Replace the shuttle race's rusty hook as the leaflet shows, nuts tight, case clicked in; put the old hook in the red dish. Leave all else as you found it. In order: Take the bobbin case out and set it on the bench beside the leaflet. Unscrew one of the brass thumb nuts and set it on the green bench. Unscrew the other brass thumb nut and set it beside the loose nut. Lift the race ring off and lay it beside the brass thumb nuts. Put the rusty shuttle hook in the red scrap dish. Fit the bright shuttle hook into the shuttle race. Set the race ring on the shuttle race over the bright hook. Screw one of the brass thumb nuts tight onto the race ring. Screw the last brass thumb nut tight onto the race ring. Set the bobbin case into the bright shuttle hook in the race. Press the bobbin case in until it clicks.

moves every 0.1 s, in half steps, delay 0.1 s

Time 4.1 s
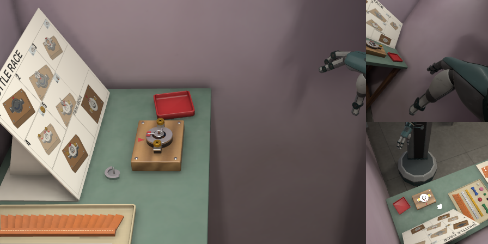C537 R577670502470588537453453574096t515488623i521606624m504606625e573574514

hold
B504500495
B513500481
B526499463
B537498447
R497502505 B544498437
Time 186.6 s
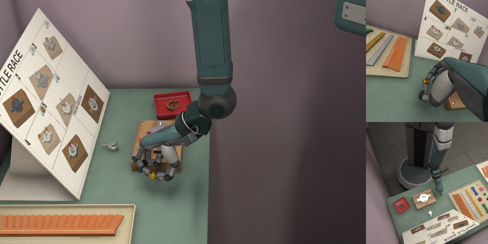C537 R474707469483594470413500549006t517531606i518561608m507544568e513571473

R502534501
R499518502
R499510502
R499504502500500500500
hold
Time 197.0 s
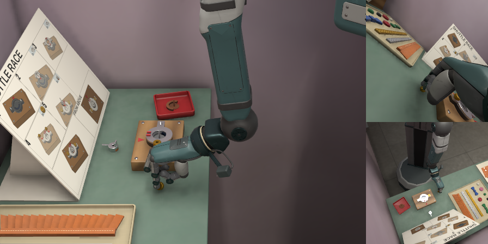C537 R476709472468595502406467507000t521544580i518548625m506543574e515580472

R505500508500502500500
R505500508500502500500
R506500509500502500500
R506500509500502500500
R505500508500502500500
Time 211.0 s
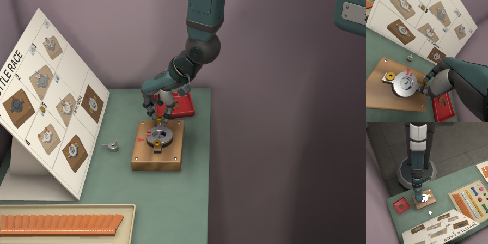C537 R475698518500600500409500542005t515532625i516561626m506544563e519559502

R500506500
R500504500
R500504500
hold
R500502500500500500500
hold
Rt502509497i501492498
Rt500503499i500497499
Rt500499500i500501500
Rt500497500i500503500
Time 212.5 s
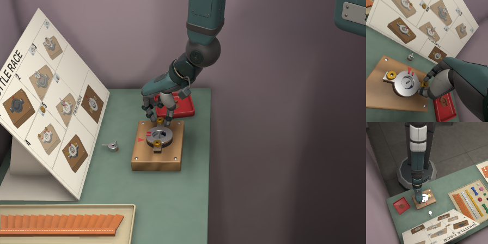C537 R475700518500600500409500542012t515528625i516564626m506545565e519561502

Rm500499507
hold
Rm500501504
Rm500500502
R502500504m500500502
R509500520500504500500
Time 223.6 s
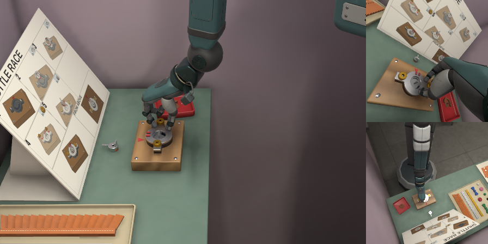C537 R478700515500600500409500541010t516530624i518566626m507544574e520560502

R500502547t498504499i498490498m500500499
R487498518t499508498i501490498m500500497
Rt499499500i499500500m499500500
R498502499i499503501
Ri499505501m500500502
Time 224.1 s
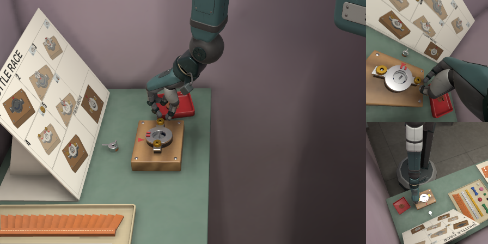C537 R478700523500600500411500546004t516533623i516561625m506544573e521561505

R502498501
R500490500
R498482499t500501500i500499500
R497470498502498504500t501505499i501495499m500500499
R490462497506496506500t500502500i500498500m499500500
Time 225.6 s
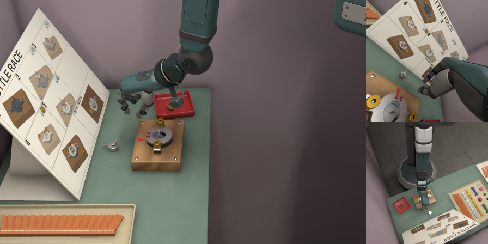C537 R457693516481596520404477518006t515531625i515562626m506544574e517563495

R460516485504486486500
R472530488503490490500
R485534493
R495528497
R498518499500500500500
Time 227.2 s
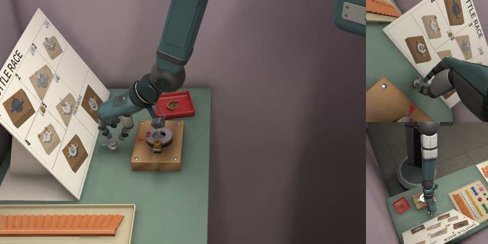C537 R448706509487597522401486505006t515532625i515562625m506544574e518578489

hold
hold
hold
Rt500507500i501495500
hold
Rt500507500i501495500
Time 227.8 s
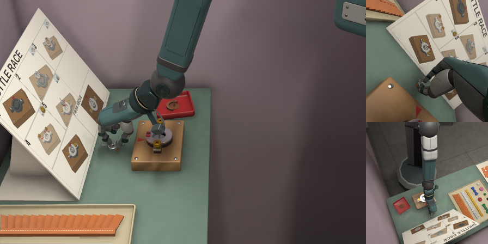C537 R448708508487597522401486505003t515534625i516560626m506544574e518580489

Rt500506500i501494500
Rt499506500i500495500
Ri500494499
Rt500505498i500496498m500500499
Rt501507497i501494497m500500497
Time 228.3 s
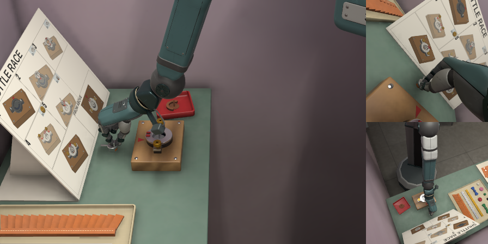C537 R448708508487597522401486505000t515540626i516555626m506544574e518580489

hold
Rm500500497
R500498500t501506498m500500497
R500494500
R500488500m500500497
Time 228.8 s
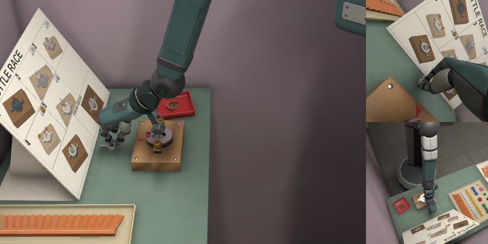C537 R448707508487597522401486505000t515541625i516555625m506544570e518579489

R500484500
R500482500m500500497
R500484500
R500490500
hold
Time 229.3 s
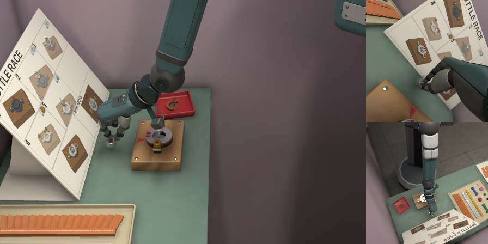C537 R448704508487597522401486505000t515541625i516555625m506544566e517575489

R500498500
hold
hold
R500490500
R500480500
R500464500
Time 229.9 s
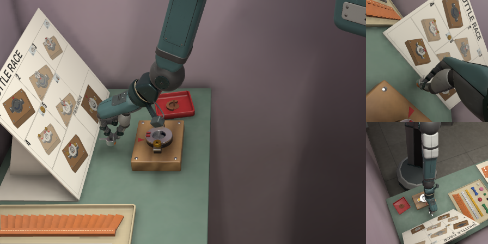C537 R448701508487597522401486505000t515541625i516555625m506544566e517572489

R502450501
R504444500
R512450500
R531468500499502497500
R549484499
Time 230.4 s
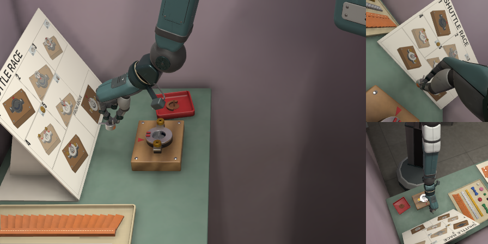C537 R451690508488597522401486505000t515541625i516555625m506544566e515559490

R571496499499504497500
R585500498499504497500
R587500499499506497500
R580502499499506497500
R563508501
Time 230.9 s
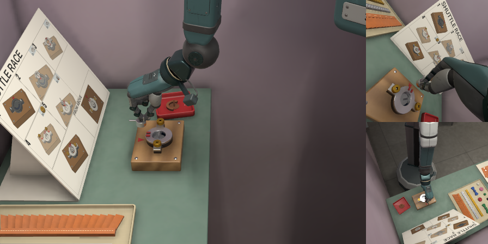C537 R472689508490597522401488509000t515541625i516555625m506544566e516553494

R542516500499502497500
R523518500
R509514501
R502510501
R499508502500500500500
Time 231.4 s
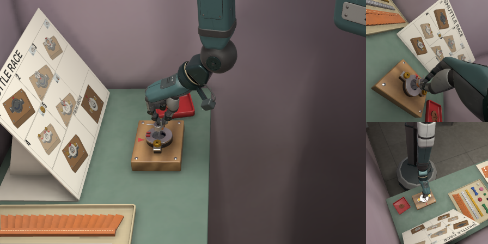C537 R478693507492597522401489510000t515541625i516555625m506544566e516556495

hold
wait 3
R500500500
R500502500498502499500
hold
R500502500
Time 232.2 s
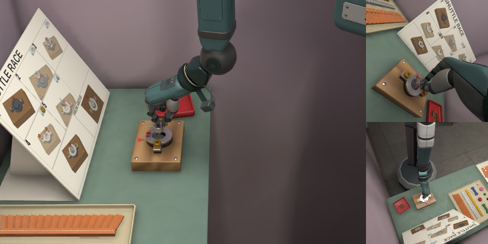C537 R477693508492597521401490511000t515541625i516555625m506544566e516556495

R500502500499502502500t502506498i501495499
R500502500497502501500
R502502501
R502504501
R500506500
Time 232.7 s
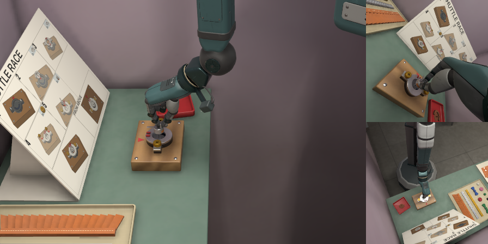C537 R478694508492598520401490513000t516541624i516555626m506544566e517557495

R500508500
R500510500
R500514500
R500516500
R500514500
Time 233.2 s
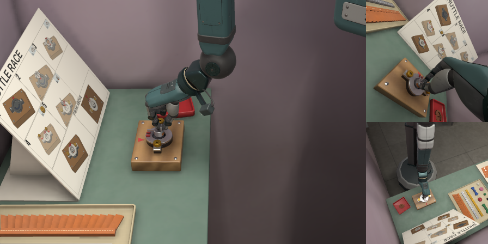C537 R478697507492598520401490513000t516541624i516555626m506544566e517560495

R502510501t501504499i500496499
R502506501t500502500i500499500
Rt500499500i500501500
Rt500497500i500504500
Rt500495500i499506500
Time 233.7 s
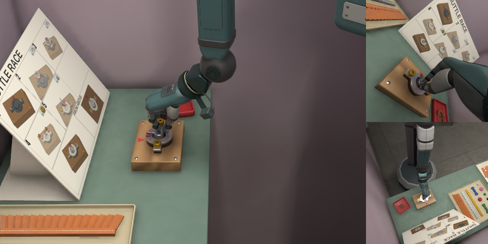C537 R477698508492598520401489513000t515539625i516555626m506544566e517561495

Rt500492499i499509499m500499503
Ri499509500m500500505
Rt500496500i499509500m500500505
R500500500t500499500i499503500m500500505
R500494500m500500502
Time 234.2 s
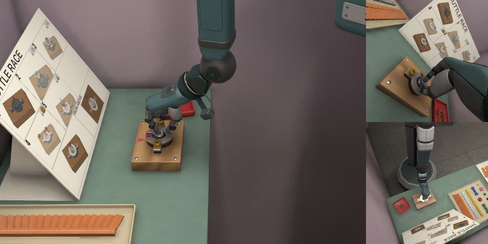C537 R478699508492598520401489513008t515531624i515564625m506544571e517562495

R500488500498500499500i500498501m500500502
R499486502497504498500i500497500
R501490503494506499500i500497500
R500492504491510499500i500498500m500500501
R500494504488514497500
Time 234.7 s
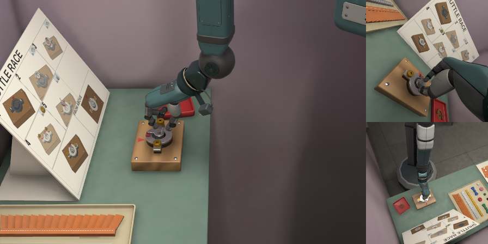C537 R478696508494598517402491516007t515532624i515563625m506544574e517558495

R501494505484518495500
R501494505481520496500
R501494505484520495500
R500494504486516496500
R500496504490512497500
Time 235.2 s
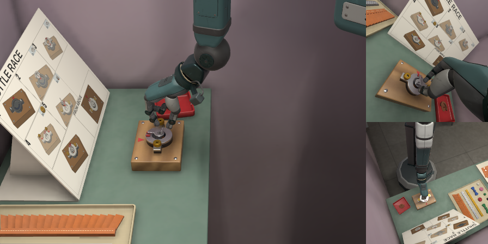C537 R478695508499600503406498534006t515532624i515562626m506543574e517555497

R501498503494506499500
hold
hold
R495500501500500500500t500494500i500506500
R490502501t500490500i500510500
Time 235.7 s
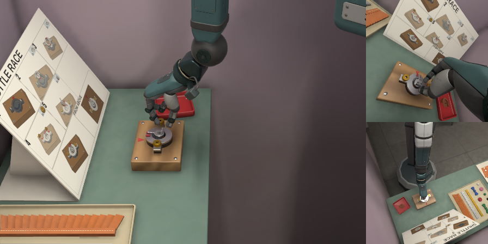C537 R478694509500600500407500536006t515532624i515562626m506543574e517555497

R487506502
R488510500t500494500
R493514500
R498516499
R498514499500498500500
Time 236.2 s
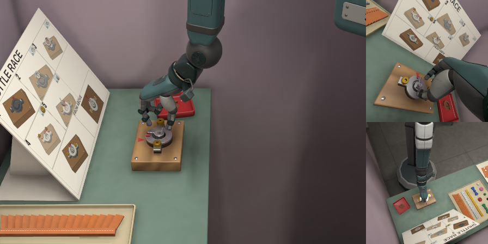C537 R475697509500600500407500536021t515522624i515572626m506544574e517558497

R499512497
R500508496
R500504496
R500500496
R500500496500498500500
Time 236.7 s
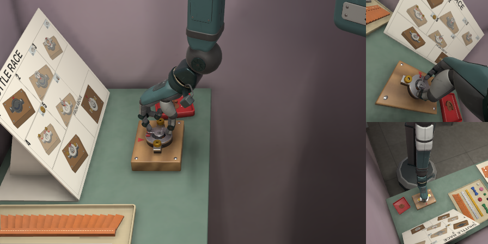C537 R475699508500600500407500536021t515521624i515572626m506544574e517560496

R499500495
R500500493
hold
R499498495
R499492495
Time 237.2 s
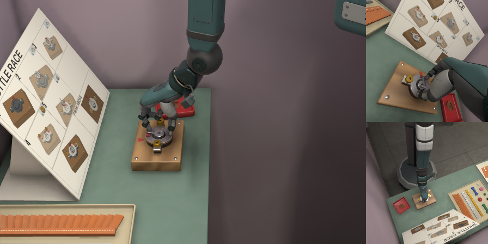C537 R475699508500600500406500535022t515521624i514573626m506544574e517559496

R500484496t500505500i501493500
R502478497
R503478502t500505500i500494500
R506486506500502500500t500504500i500494500
R509494508t500504500i500495500
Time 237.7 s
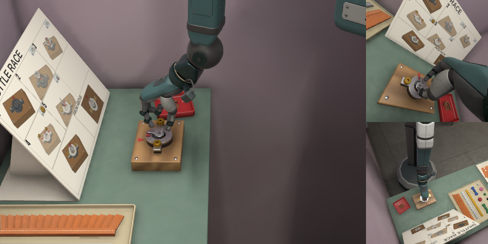C537 R476695508500600500406500535013t515527624i515566626m506543574e517555496

R510498506500502500500t500504500
R509498505500502500500t500500499i500497499
R507500504t500504499i500495498m500500499
R503500502t500502500i500500499m499500500
Rt500503500i500498500m500500499
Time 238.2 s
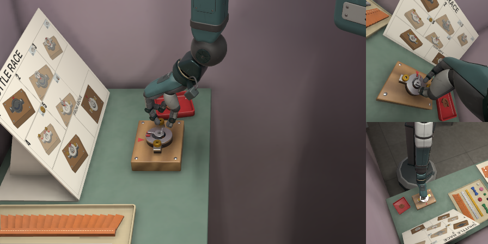C537 R478694509500600500407500537005t515531624i516559624m506543574e517554497

Rt500503500i500497500m500500497
Rt500502499m500500498
R495502501t500498500i500501500
R490502501t499492501i499510501m500500501
R488506500t500489501i499515501m500500502
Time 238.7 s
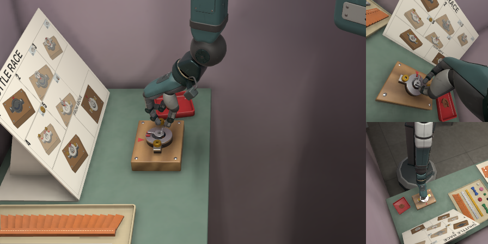C537 R477695509500600500407500536006t515531624i516560625m506544572e517555497

R489510498500498500500t500490501m500500502
R493514500t500494500
R497514501
R498514499
R499514497
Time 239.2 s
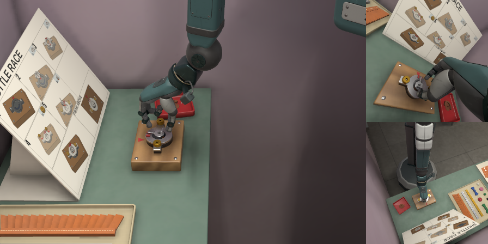C537 R475698509500600500407500536021t515522624i515572626m506544574e517558497

R500510496
R500502496
R500500496500498500500
R500500496
R499500495
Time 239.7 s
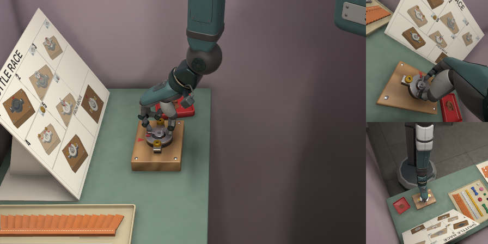C537 R475699508500600500406500535022t515521624i515572626m506544574e517560496

R500500493
hold
R499498495
R499492495
R500484496t500505500i501493500
R501478498i501493500
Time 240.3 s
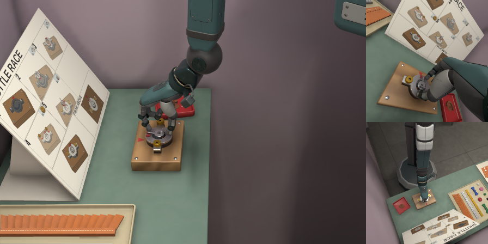C537 R475698507500600500406500535021t515522624i515572626m506544574e517558496

R503478502t500505500i500494500
R507484504t500504500i500494500
R510492506500502500500t500504500i500495500
R510498506t500504500
R510500506500502500500t500500499i500498499
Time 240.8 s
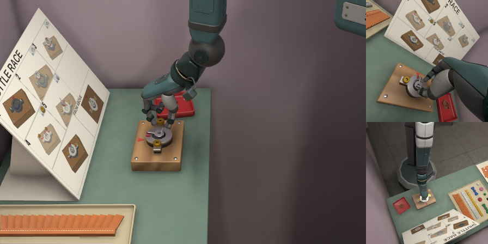C537 R477694508500600500407500536009t515529624i515563626m506544574e517554497

Rt500504499i501494498m500500499
Rt500502500i500499500m500500501
Rt500503500i500497500m500500499
Rt500503500i500497500m500500497
R499500502m500500498
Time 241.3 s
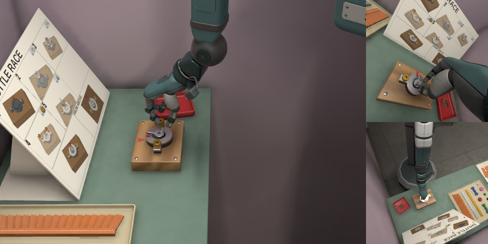C537 R478694509500600500407500536004t515532624i516559625m506544573e517554497

R495502501t500499500i500502500
R490504501t500492500i499510500m500500502
R488506500t500488501i499515501
R490508501m500500502
R493512500
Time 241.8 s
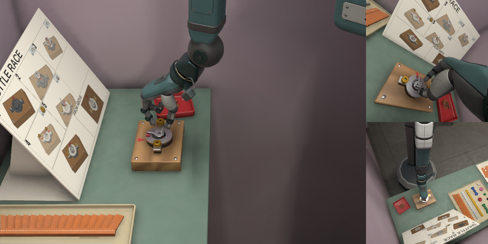C537 R476696509500600500407500536018t515524624i515570625m506544574e517556497

R496516500
R498516499
R501514498
R502508497500498500500
R500502496
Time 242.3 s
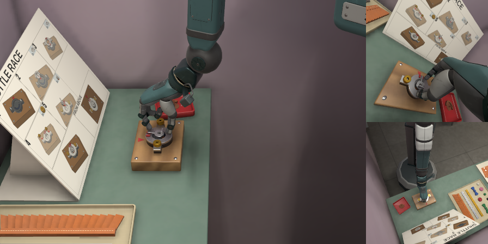C537 R475699509500600500407500536022t515521625i515572626m506544574e517560497

R500500493
R500500493
R499500495500498500500
R499500495
hold
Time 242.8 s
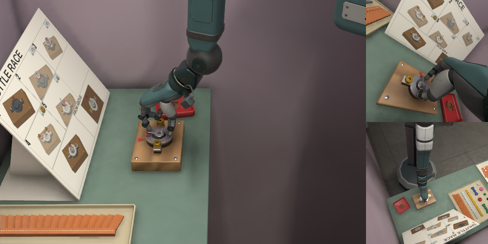C537 R475699508500600500406500535022t515521625i514573626m506544574e517560496

R500498496
R500492496
R500484496t500507500i501493500
R502478497
R503478502t500507500i500493500
R506486506500502500500t500506500i500493500
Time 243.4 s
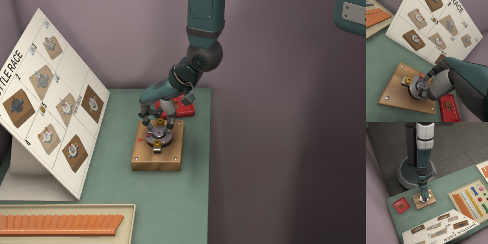C537 R476696507500600500406500535014t515527625i515567626m506544574e517556496

R509492508t500503499i500495499
R510498506500502500500t500506498i501493498m500500497
R510500506500502500500t500501500i500499500m499500500
R507500504m500500501
hold
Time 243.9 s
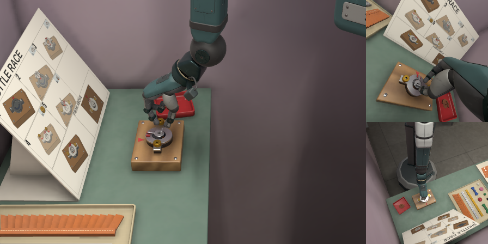C537 R478694509500600500407500536005t516533624i516561625m506544573e517555497

hold
hold
R495500501t500495500i500505500
R488502500t500490500i500510500
R487506499
R489510498
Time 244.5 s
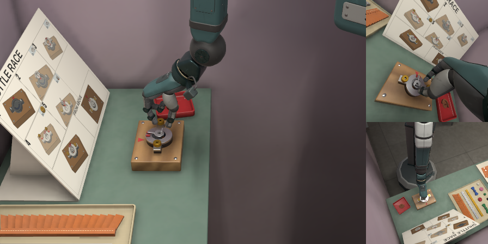C537 R476695509500600500407500536015t515526625i515568626m506544575e517555497

R493514500
R497516501
R500516500500500500500
R501514498
R500508496500498500500
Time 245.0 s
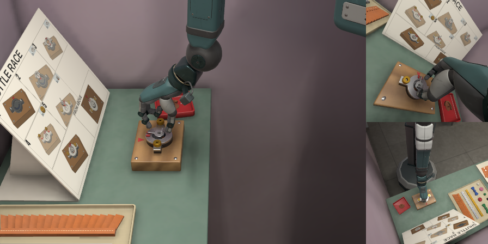C537 R475699509500600500407500536021t515522625i515572626m506544575e517559497

R499502495
R499500495
R501500494
R501500494500498500500
R500500493
